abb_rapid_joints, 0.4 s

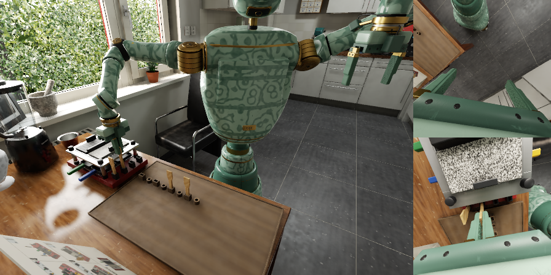R joints 82 117 -106 118 102 -72 -33, 195 -550 143, 0 1 -100, -81 58 0, 4. L joints 142 49 -111 110 160 -115 95, 404 232 454, 0 0 -100, 0 100 0, 110. Torso joints 352. Base. Camera 925 -272 595, -87 9 -49, 11 99 0
T_ROB_R: MoveAbsJ [82.0,117.2,-106.3,118.1,102.1,-71.9,-32.5], vmax, fine, tool0;
T_ROB_R: g_MoveTo 4.3;
T_ROB_L: MoveAbsJ [141.8,48.7,-111.3,109.7,160.0,-115.0,94.7], vmax, fine, tool0;
T_ROB_L: g_MoveTo 110.0;
Set_torso [352.3];
Set_base [0.0,0.0,0.0];

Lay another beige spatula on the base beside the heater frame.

T_ROB_R: MoveAbsJ [81.9,116.1,-108.3,117.1,100.4,-69.5,-32.9], vmax, fine, tool0;
T_ROB_R: g_MoveTo 0.3;
